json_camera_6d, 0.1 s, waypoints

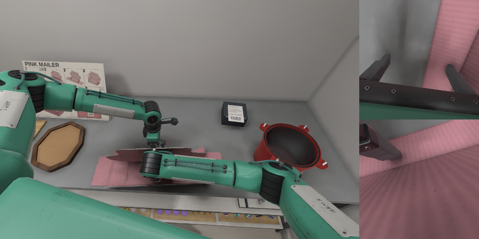R -85 225 740, 2 39 92, 100 4 -4, 108. L -109 121 804, 0 71 70, 1 70 -71, 110. Base. Head 16 49. Camera 1523, 0 -66 -75
{"right": {"position": [-0.085, 0.225, 0.740], "rotation": [0.055, -0.921, 0.386, 0.998, 0.044, -0.037], "gripper": 0.108}, "left": {"position": [-0.109, 0.121, 0.804], "rotation": [1.000, -0.009, 0.006, 0.010, 0.701, -0.713], "gripper": 0.110}, "base": [0.000, 0.000, 0.000], "head": [0.278, 0.855]}

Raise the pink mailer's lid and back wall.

{"right": {"position": [-0.083, 0.231, 0.751], "rotation": [0.059, -0.917, 0.394, 0.998, 0.051, -0.032], "gripper": 0.108}, "left": {"position": [-0.117, 0.096, 0.811], "rotation": [1.000, -0.021, 0.018, 0.027, 0.654, -0.756], "gripper": 0.110}, "base": [0.000, 0.000, 0.000], "head": [0.287, 0.859]}
